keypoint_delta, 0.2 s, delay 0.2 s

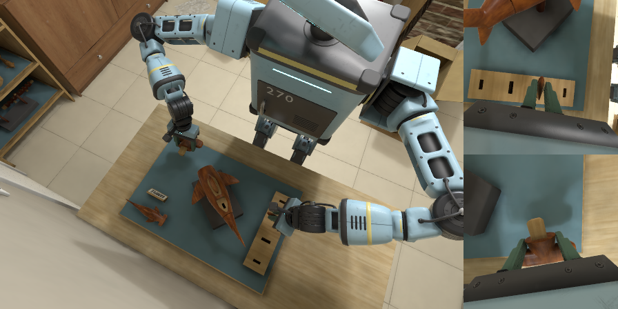R -186 941 470, -6 98 -19, -94 1 33, 59. L 147 902 181, -36 90 23, 54 0 84, 15. Base. Camera 1030, 0 91 42, 100 0 0

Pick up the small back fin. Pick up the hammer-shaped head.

R521464458511503538522504493 L444438502515500509510500524 B500500500
